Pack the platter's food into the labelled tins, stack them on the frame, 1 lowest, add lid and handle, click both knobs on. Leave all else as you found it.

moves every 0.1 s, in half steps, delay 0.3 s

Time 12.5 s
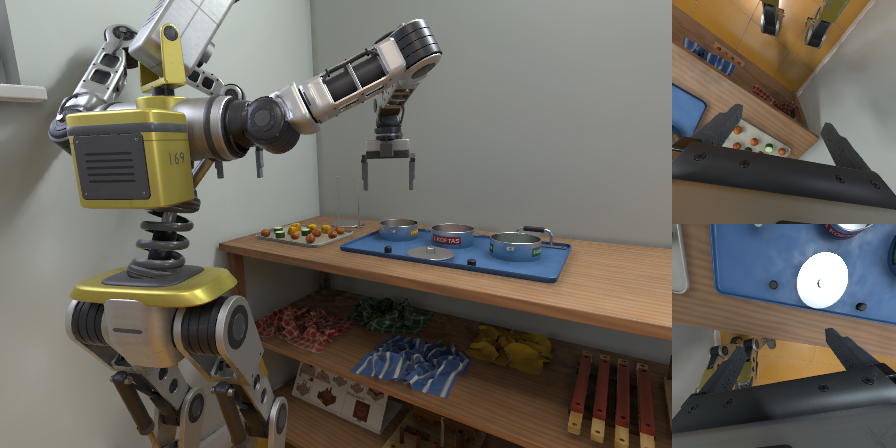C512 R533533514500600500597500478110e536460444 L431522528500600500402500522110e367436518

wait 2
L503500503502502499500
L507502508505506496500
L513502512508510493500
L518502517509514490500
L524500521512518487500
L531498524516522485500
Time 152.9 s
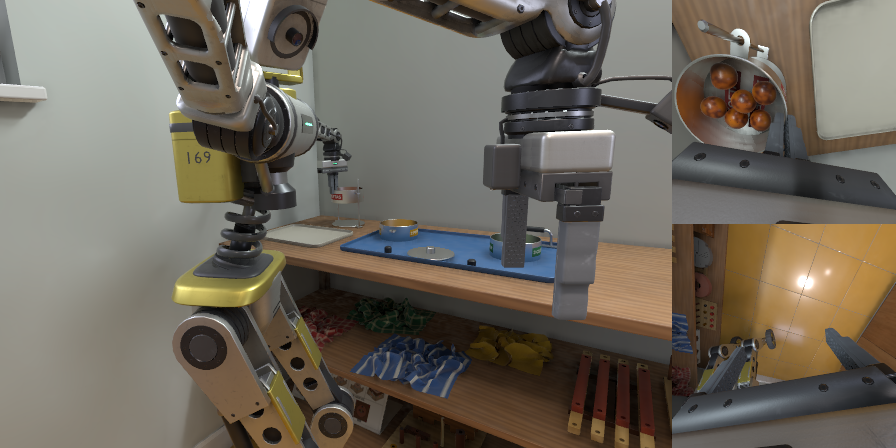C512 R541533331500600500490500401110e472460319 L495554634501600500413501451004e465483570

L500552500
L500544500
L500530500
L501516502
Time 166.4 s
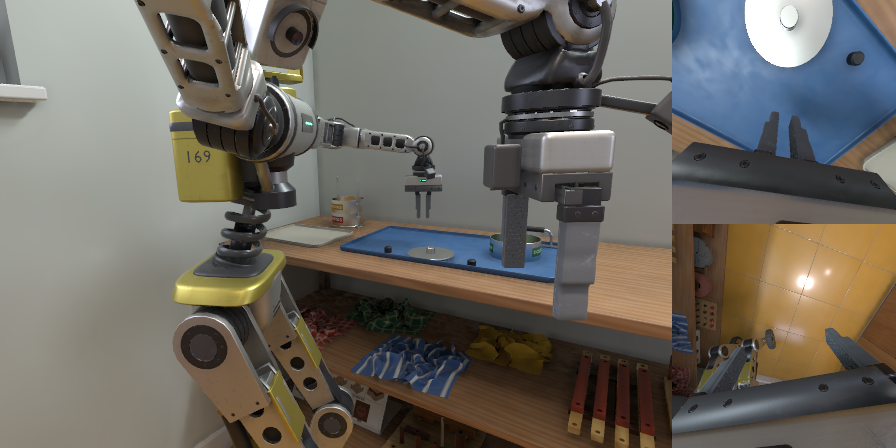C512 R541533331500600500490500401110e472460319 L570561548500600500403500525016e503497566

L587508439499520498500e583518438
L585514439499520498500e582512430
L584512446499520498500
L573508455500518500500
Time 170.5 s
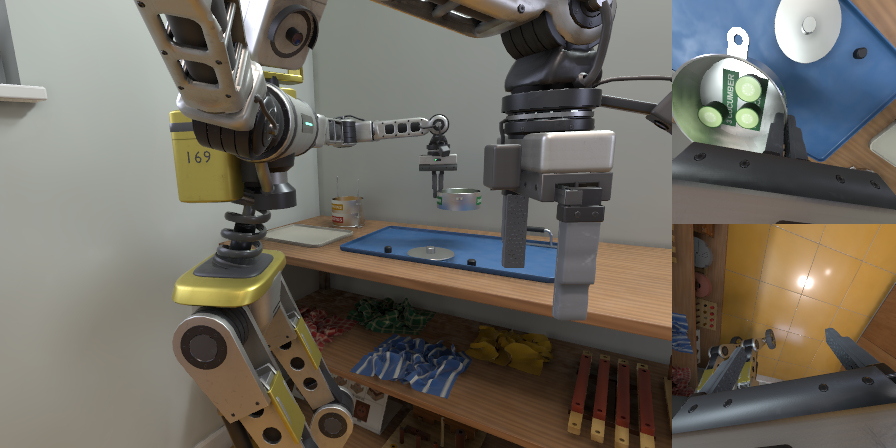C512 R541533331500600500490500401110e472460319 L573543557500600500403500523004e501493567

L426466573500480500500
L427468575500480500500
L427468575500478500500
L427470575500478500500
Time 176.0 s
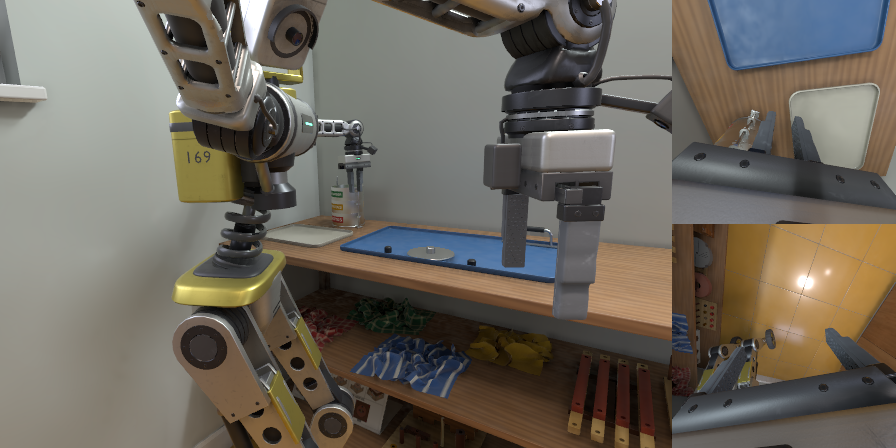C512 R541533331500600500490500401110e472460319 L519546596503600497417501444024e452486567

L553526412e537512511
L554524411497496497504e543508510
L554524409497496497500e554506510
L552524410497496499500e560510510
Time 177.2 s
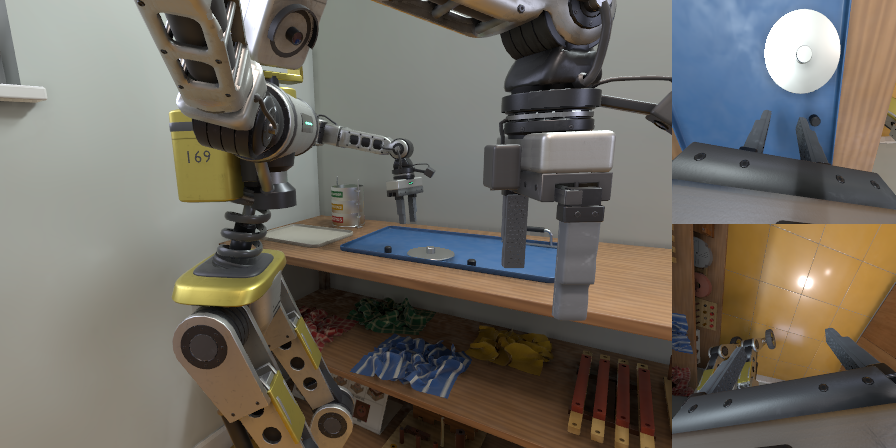C512 R541533331500600500490500401110e472460319 L554563535508599491422500437036e490493570

L519508466
hold
L500500500
hold
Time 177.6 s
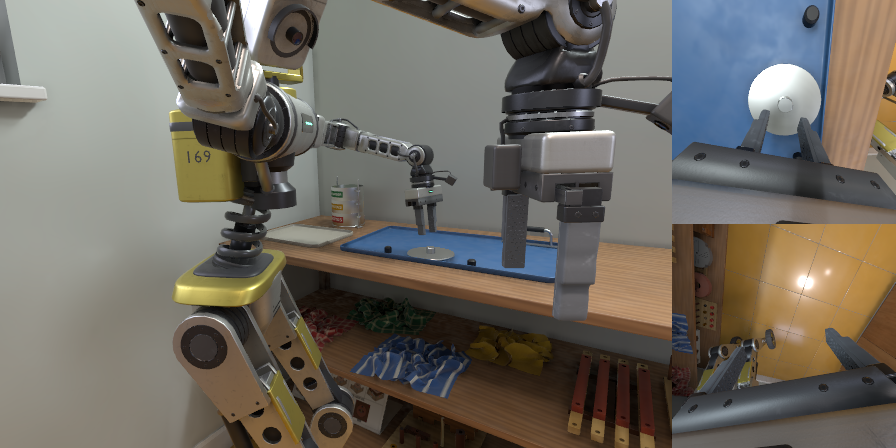C512 R541533331500600500490500401110e472460319 L563567520509599489424500436040e502496567

L500502500500498500500
L501512502500492500500
L501526502500486500500
L501540502500488500500
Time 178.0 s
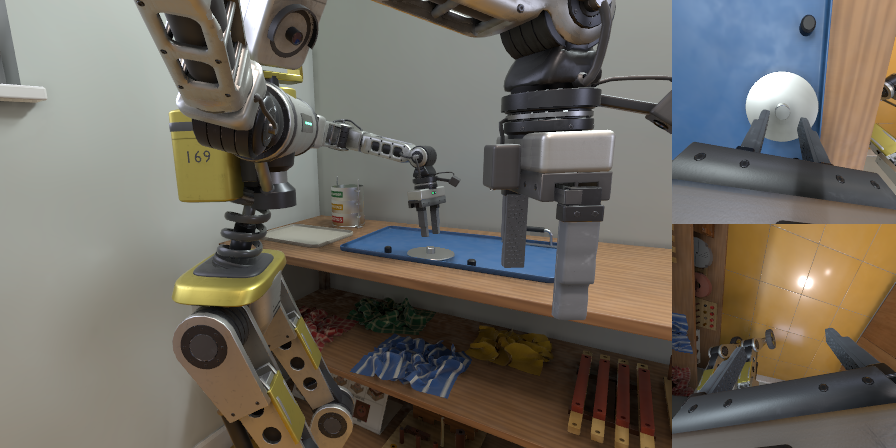C512 R541533331500600500490500401110e472460319 L564567520509599489424500435040e502496567

L500550500500494500500
L500542500
L500528500
L498514501
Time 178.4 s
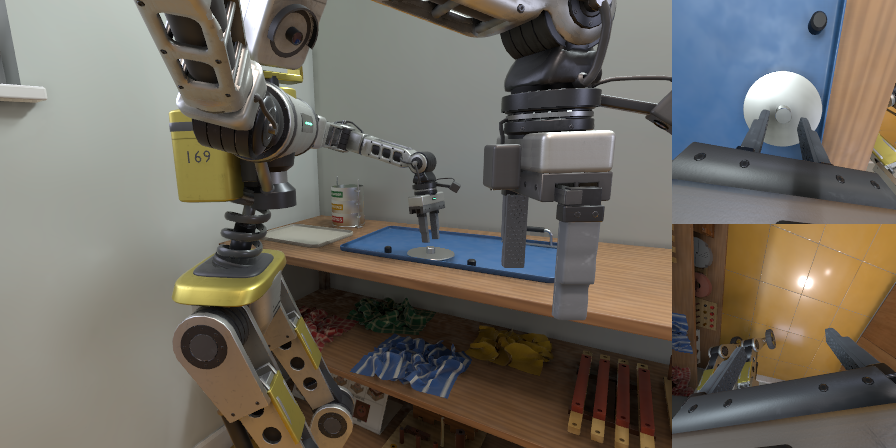C512 R541533331500600500490500401110e472460319 L564574520510599490429500429040e504498566

hold
hold
L500498500500498500460
hold
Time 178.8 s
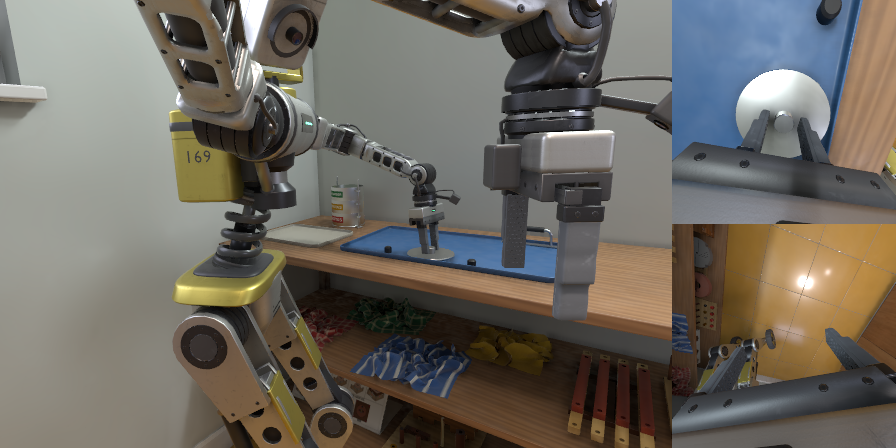C512 R541533331500600500490500401110e472460319 L564579520510599490429500429040e504499566

hold
hold
L503498501
L503486501
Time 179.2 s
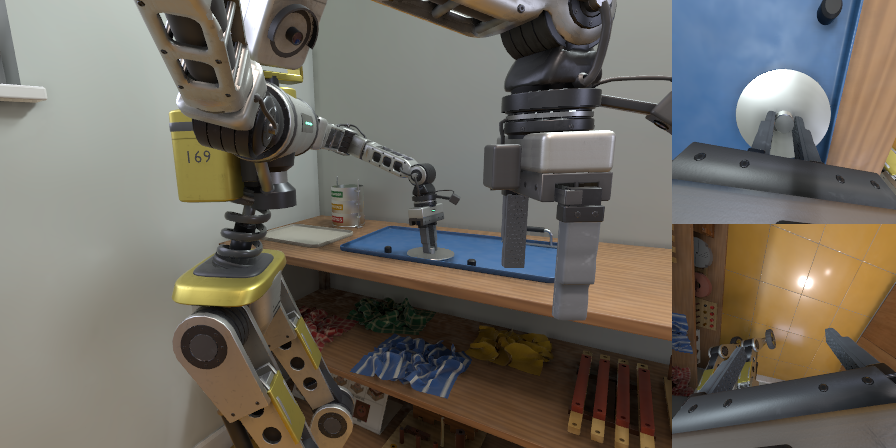C512 R541533331500600500490500401110e472460319 L564579520510599490430500429025e504499566

L500470500
L500464500
L499468498
L499480498
hold
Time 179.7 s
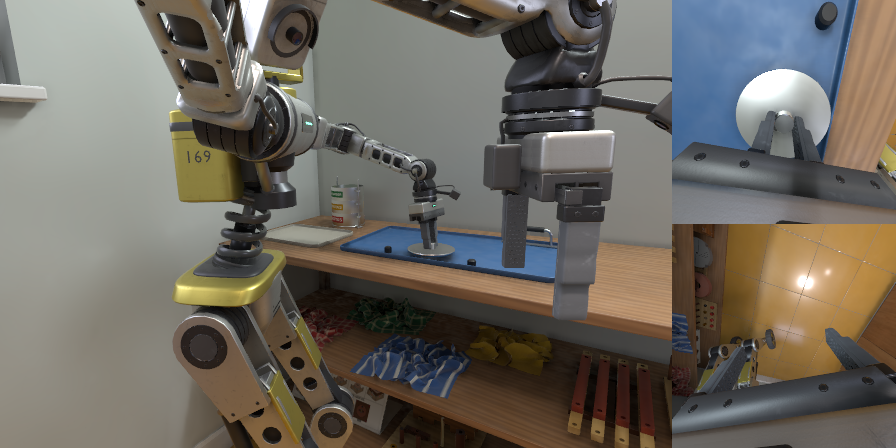C512 R541533331500600500490500401110e472460319 L564574520510599490430500429025e503497566

hold
hold
L489486526500492500500
L476468553501482502500
L466454570501474502500
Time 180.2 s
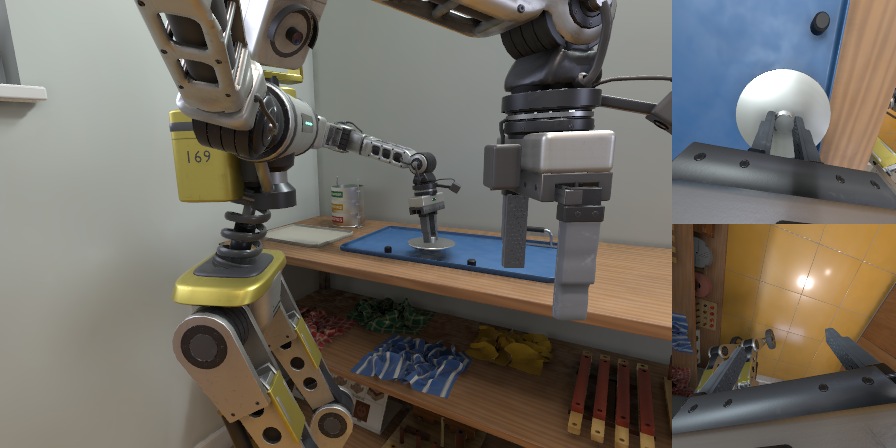C512 R541533331500600500490500401110e472460319 L564571520510599490430500429025e503497567

L464448582501470502500
L462446587501468502500
L462444587502468504500e427486510
L460446588502468504500e431492505
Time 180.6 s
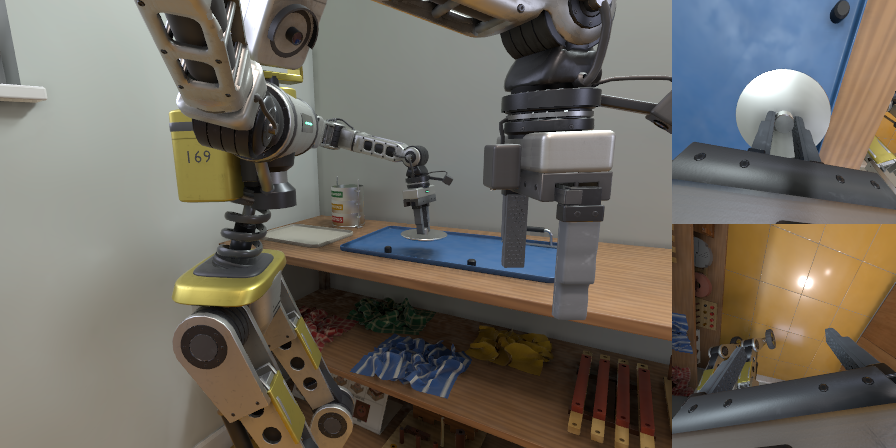C512 R541533331500600500490500401110e472460319 L558564532510599492442500419025e489492571

L463446589501468502500e435496500
L462446587501468502500e443498497
L460446588501468502500
L461448589501468502500
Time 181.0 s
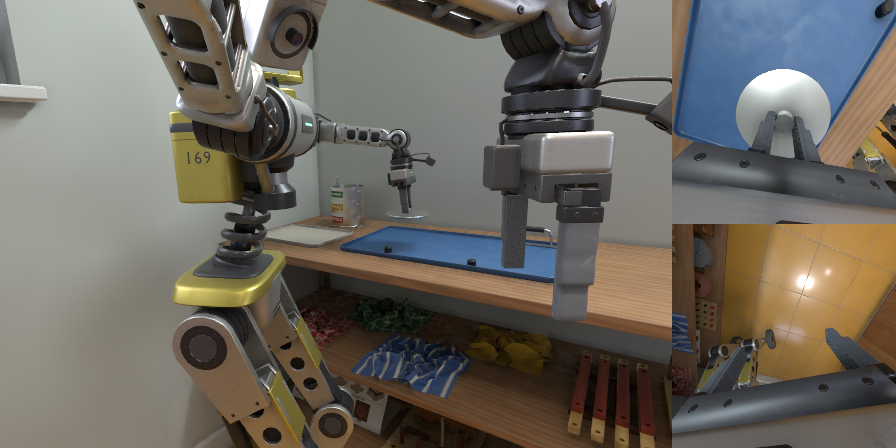C512 R541533331500600500490500401110e472460319 L550552552510599495464499407025e473490572

L461450589503466501500
L460454592503466501500
L459458595503466501500
L459464595502466499500e486502497
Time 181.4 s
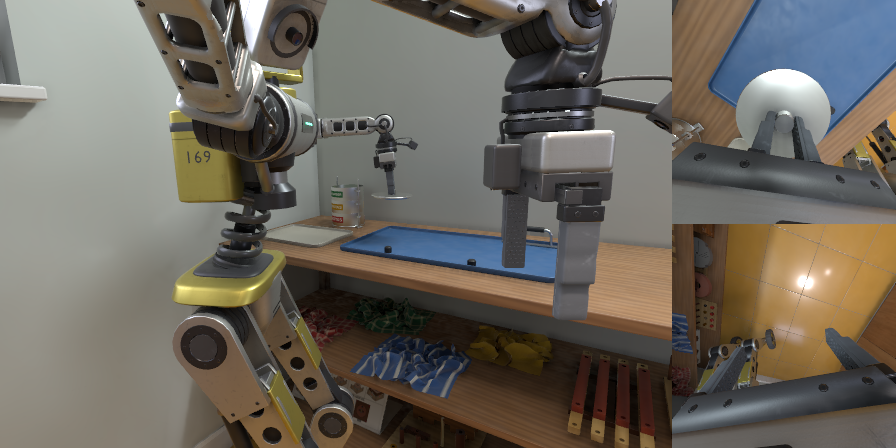C512 R541533331500600500490500401110e472460319 L541540572510599498488499401025e462489570

L459468595502464499500e493504499
L458472597502464499500e498502501
L456476600502464499500
L456480600502464499500
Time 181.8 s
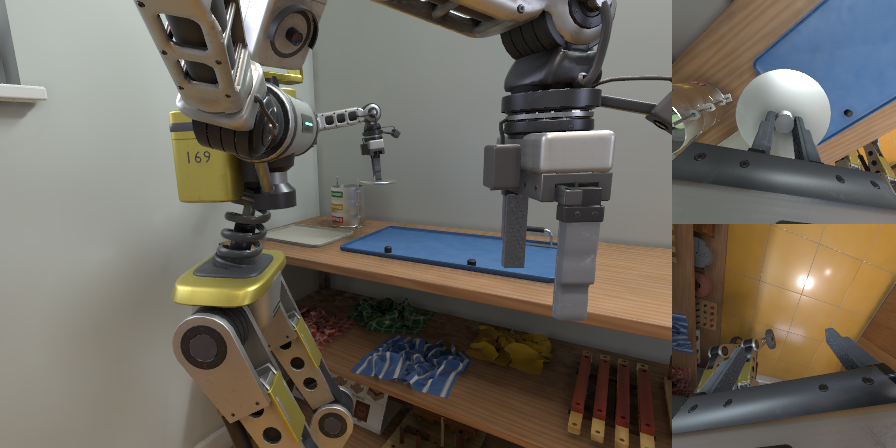C512 R541533331500600500490500401110e472460319 L531531592510599501515500401025e458489569

L456484600502464499500
L457484602504462498500
L459486601504464498500
L463494590504468498500e552500507
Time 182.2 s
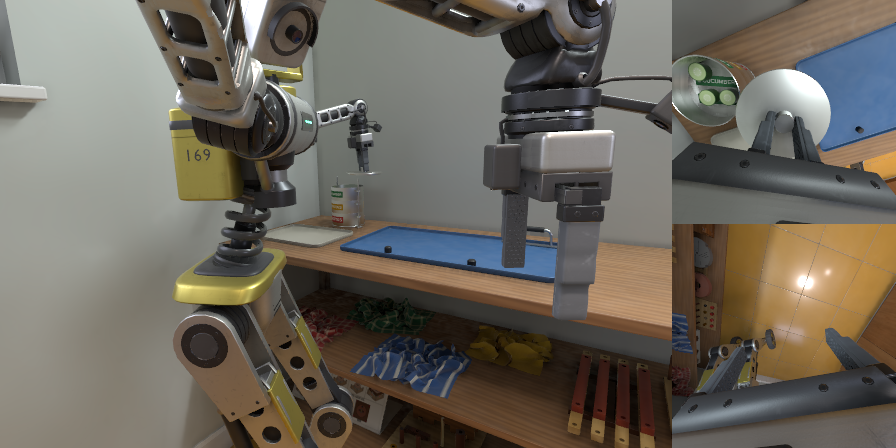C512 R541533331500600500490500401110e473460319 L521526615510599504542500409025e461488570

L467500583504470498500e562502503
L474518564504476498500e555502502
L485546536502486499500
L494558517
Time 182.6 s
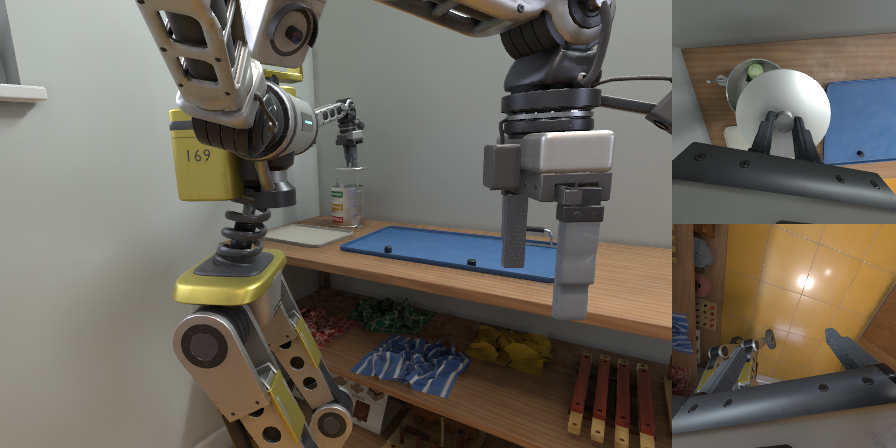C512 R541533331500600500490500401110e472460319 L512524635510599508564500423025e472487571

L499554507
L501542502
hold
L502502499
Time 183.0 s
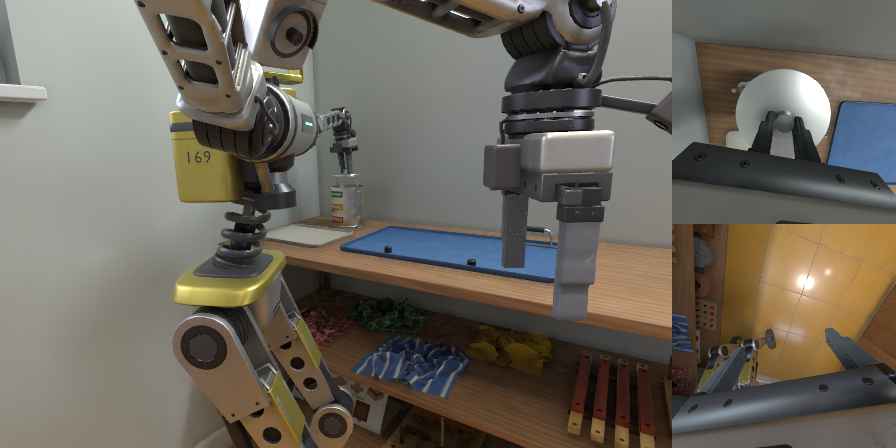C512 R541533331500600500490500401110e472460319 L509532642510599509571500430025e476488572

hold
hold
L499508498
L500518496
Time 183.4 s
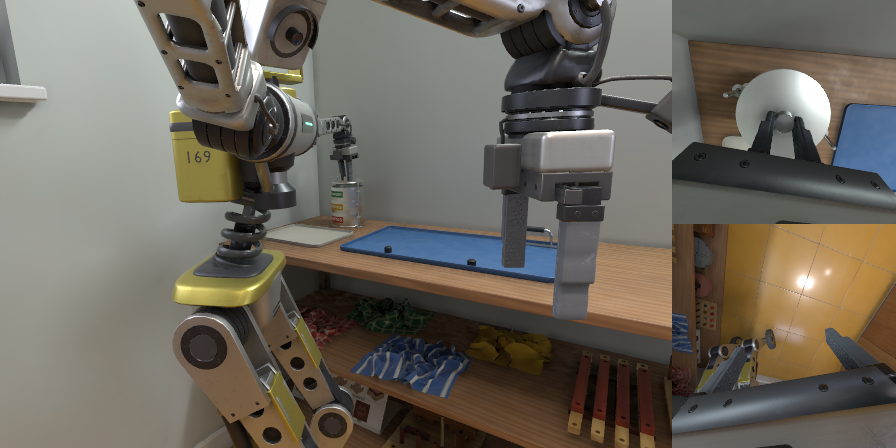C512 R541533331500600500490500401110e472460319 L509538643510599510571500430025e475489572

L498522496
L499520498
L500512500
hold
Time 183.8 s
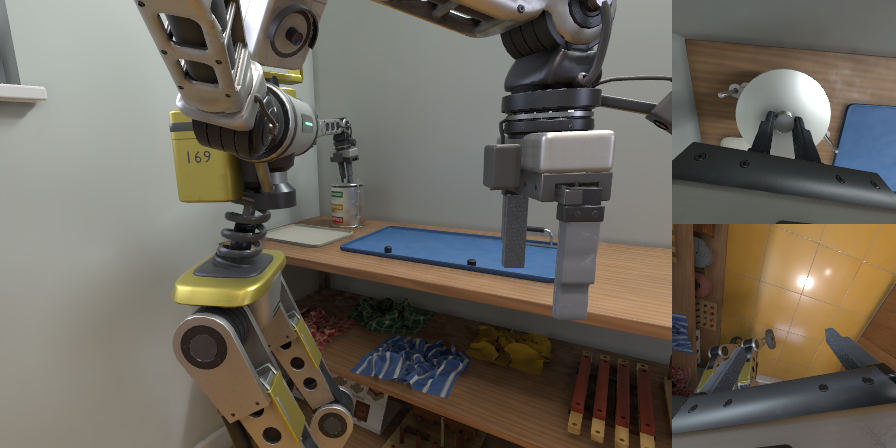C512 R541533331500600500490500401110e472460319 L509541642510599510571500429025e473490572

hold
hold
hold
L500502500501500502515
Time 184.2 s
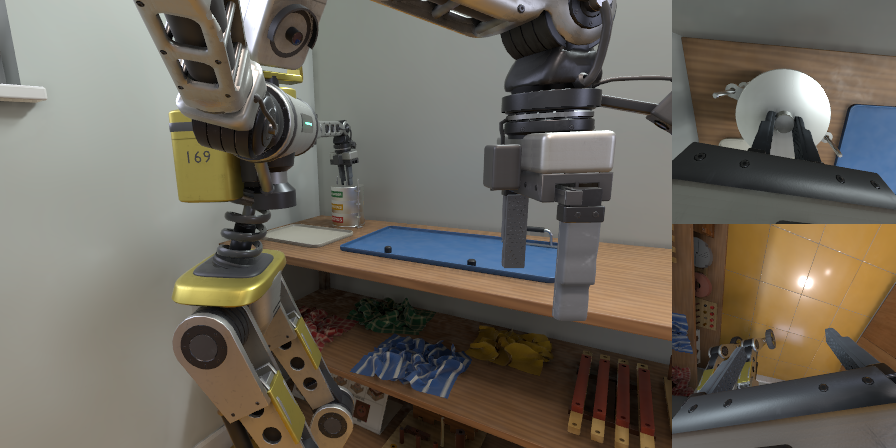C512 R541533331500600500490500401110e472460319 L509542642510599510571500430025e473490572

hold
hold
hold
L500492500
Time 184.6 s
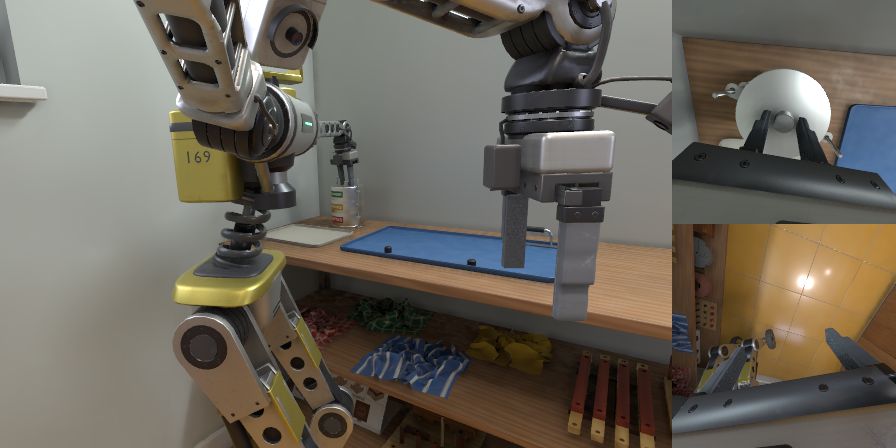C512 R541533331500600500490500401110e472460319 L509543642509599510571500430040e473490572

L500466500
L509444494500504500500
L532446478501516502500
L554464463500526504497
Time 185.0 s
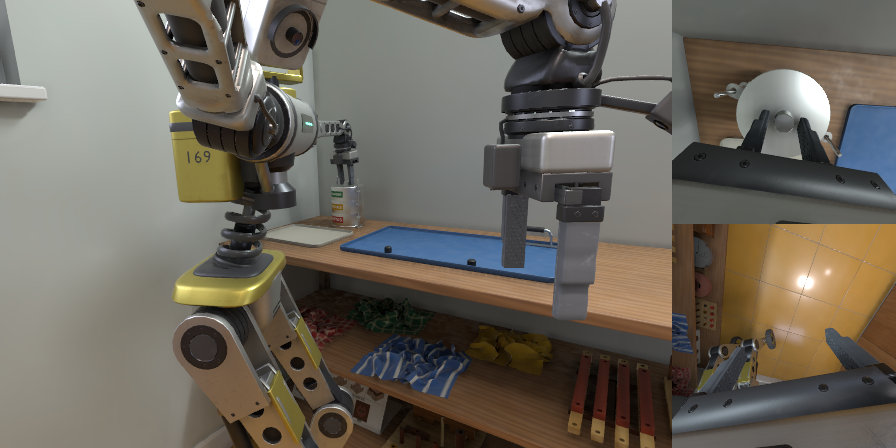C512 R541533331500600500490500401110e472460319 L509539642509599510571500430040e473489572

L565492454499532507500
L570518450499536507500
L572530449499536507500
L572532449498536505500
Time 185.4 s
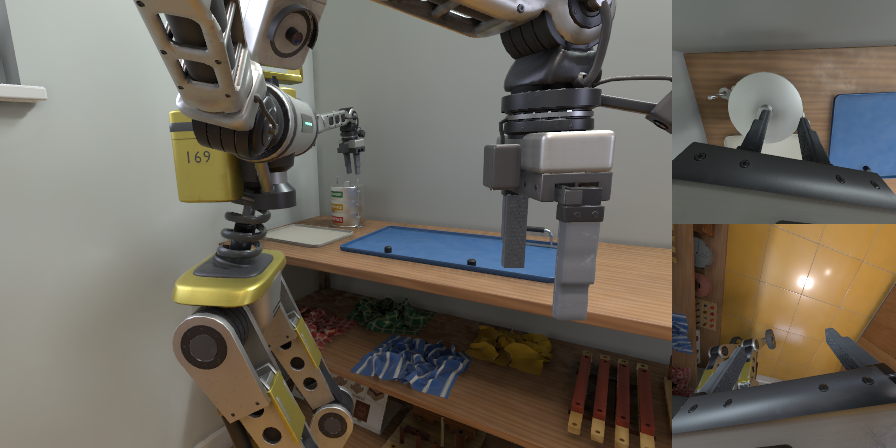C512 R541533331500600500490500401110e472460319 L519531635508599509558502418037e475488572

L572534449498536505500
L572536449498536505497
L572540449497536503500
L572544449497536503500
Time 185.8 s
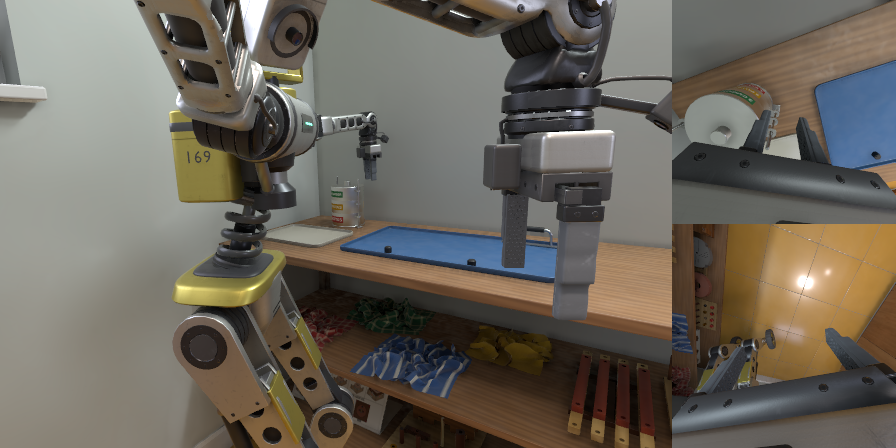C512 R541533331500600500490500401110e472460319 L535539624505600506532504405037e480489572

L571548452497536503500
L571552452497536503497
L572554449497536503500
L568552451499534503500
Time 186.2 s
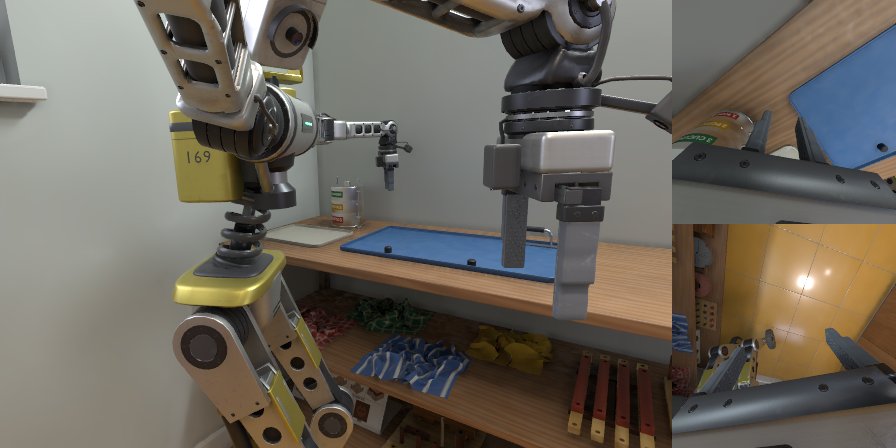C512 R541533331500600500490500401110e472460319 L551548613503600503505502400034e490492570

L559544459499528503500e554514480
L543532472499522503500
L523514486
hold
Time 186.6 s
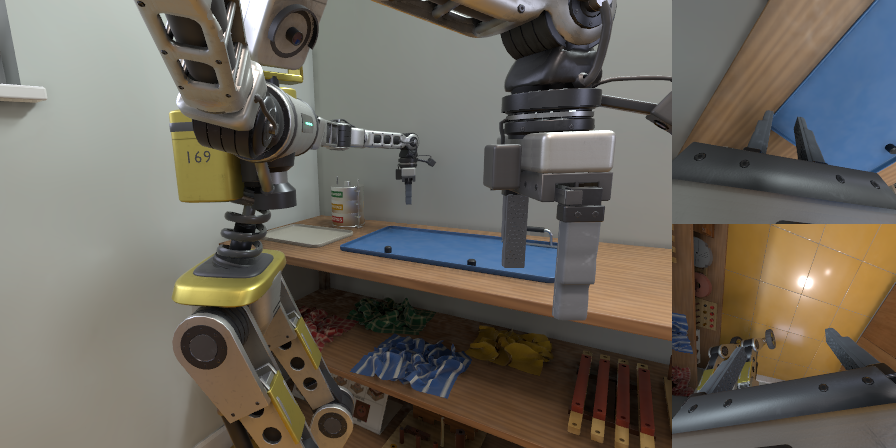C512 R541533331500600500490500401110e472460319 L566560602500600500479500402031e504496566

hold
hold
L500500500
hold
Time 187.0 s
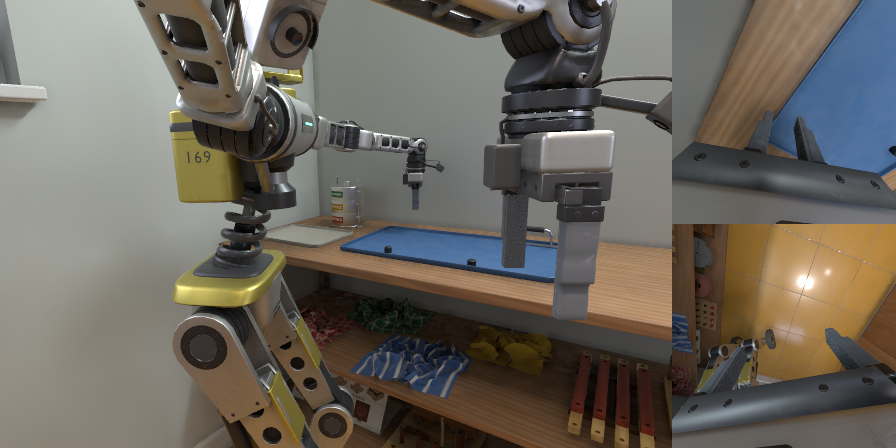C512 R541533331500600500490500401110e472460319 L569562600500600500475500403031e507497565

B502500495
B508500482
L504500498 B516499465
R501502497 L505500496500502500500 B522499450
L505500496 B527499440
R497500499 B529499435
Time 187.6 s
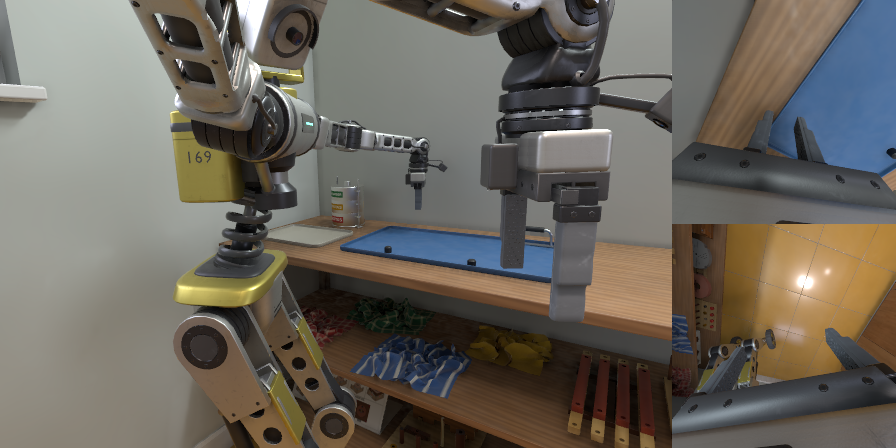C512 R539533328500600500486500401110e469460318 L577562596500600500471500404031e517497562

B530498434
B528498437
B525498444
B520499455
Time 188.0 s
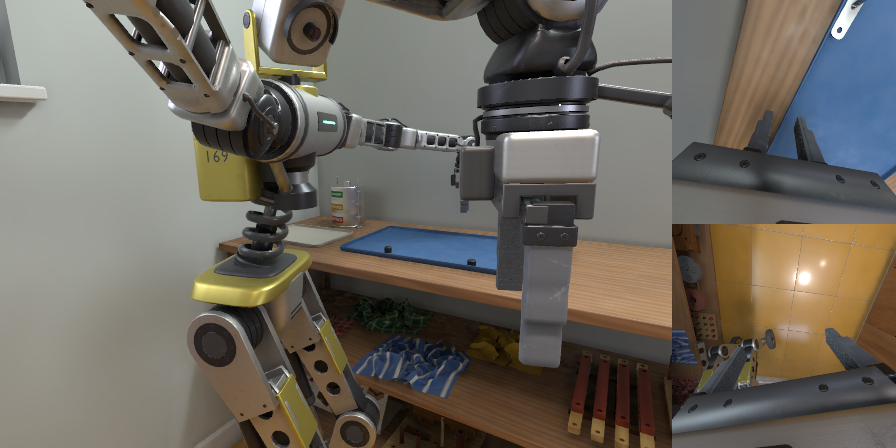C512 R528533312500600500468500405110e456460316 L616562568500600500453500412031e551497545

B513500470
R501500502 L499500503 B506500487
R501498502 L496500506
R503498501
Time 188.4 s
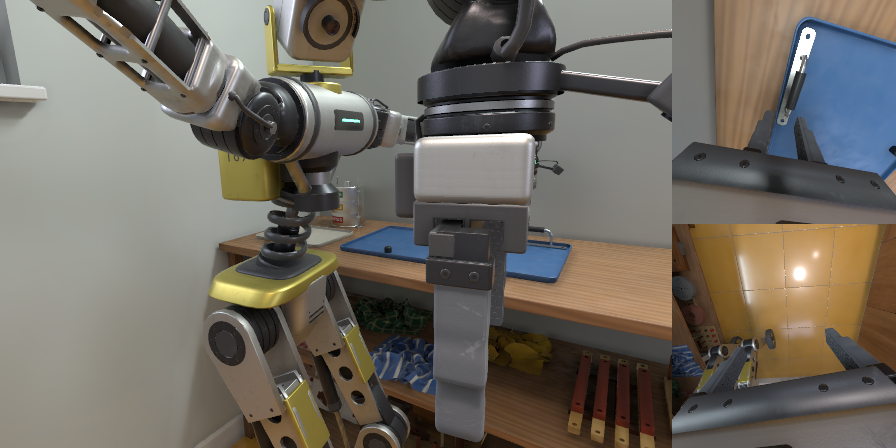C512 R516533300500600500453500412110e447461316 L644562539500600500440500420031e574497529

hold
hold
hold
hold
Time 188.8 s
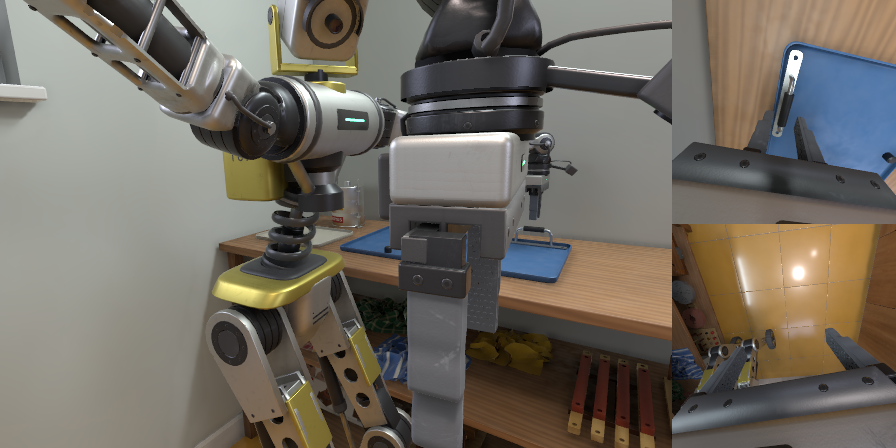C512 R516533300500600500452500412110e448460316 L645562538500600500439500421031e574497530

L500516500
L499534498
L501540497
L501538497500502500500
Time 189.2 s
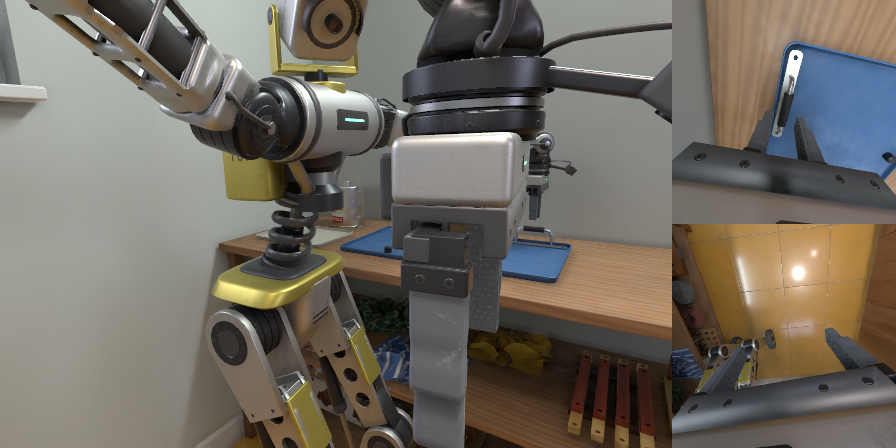C512 R516533300500600500452500412110e448460316 L645563538500600500439500421031e574498529

L499530498
L500522500
hold
hold
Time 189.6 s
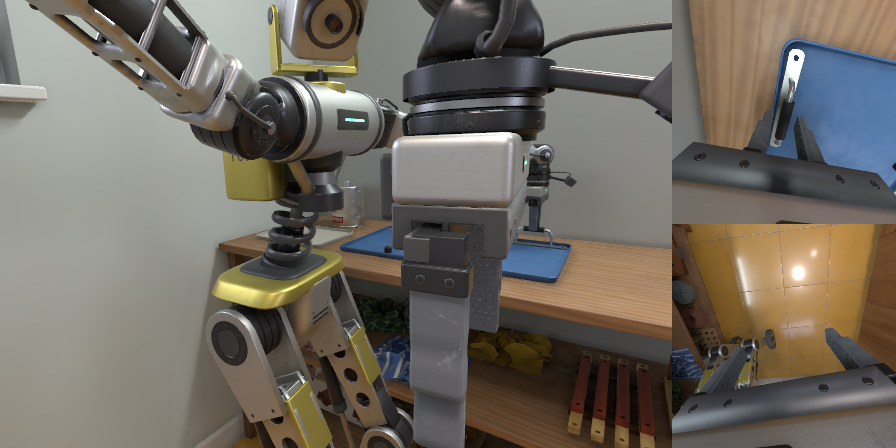C512 R516533300500600500452500412110e448460316 L645571537500600500438500421031e575500527

L500500500
L500500500500500500469
hold
hold
hold
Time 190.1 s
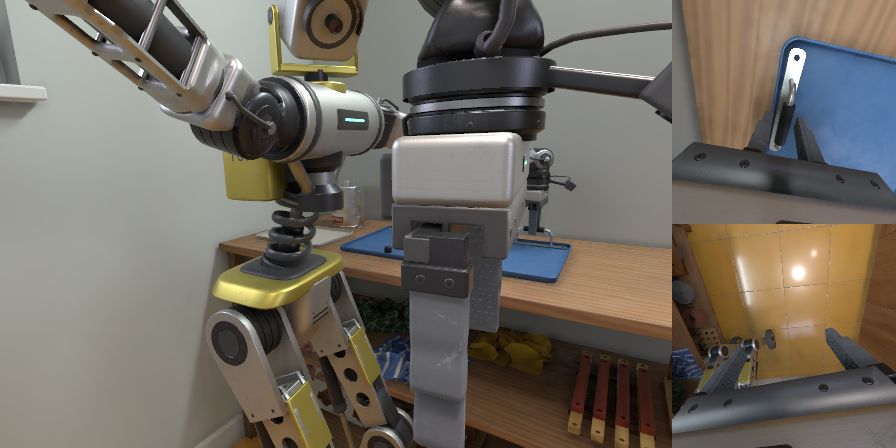C512 R516533300500600500452500412110e448460316 L645573538500600500438500421031e576501527

L500490500
L500474500
L500462500
L500460500
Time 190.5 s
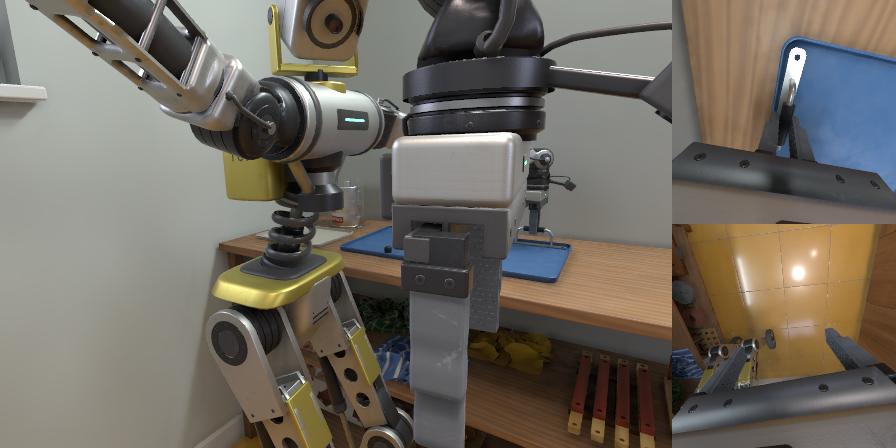C512 R516533300500600500452500412110e448460316 L645572537500600500438500421015e575501527

L500468500
hold
hold
hold
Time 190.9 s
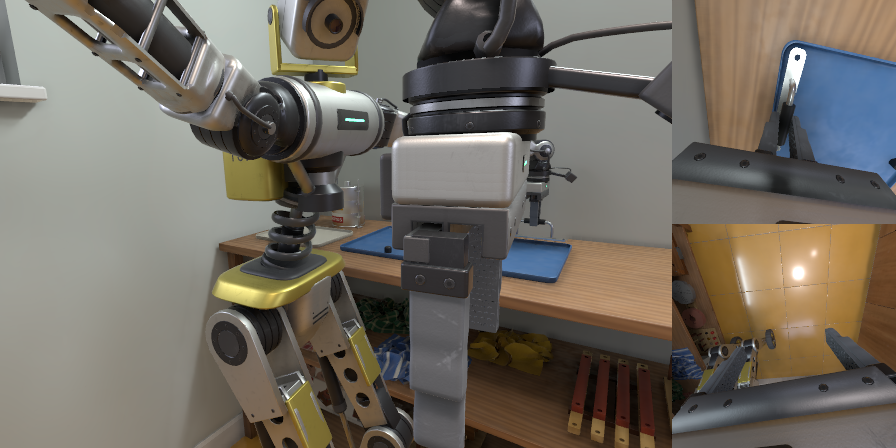C512 R516533300500600500452500412110e448460316 L645565537500600500438500421015e574498529

hold
B499500500
B493500499
B483500498
B470500497
